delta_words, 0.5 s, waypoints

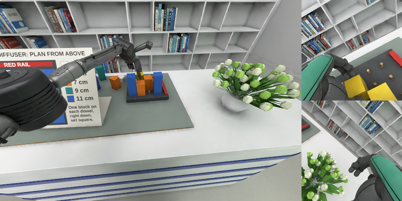R 468 -13 336, -1 100 -1, -20 1 98, 63, tips 15 8 125, 24 86 126, 6 85 125, -10 40 66, -21 39 59. L -66 302 584, 20 97 9, 12 7 -99, 43, tips 15 -16 124, 24 -74 126, 6 -74 126, -10 -42 56, -22 -41 51. Base. Head 0 22. Camera 389, 0 66 75, 100 0 0

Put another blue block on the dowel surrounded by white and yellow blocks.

R right 0 open 1t500500500i500500500m500500500r500500499l501500499 L left 28 up 81 near 19 tipnear 1 ccw 3 open 21t500508500i500488500m500488500r500501507l500502506 B500500500
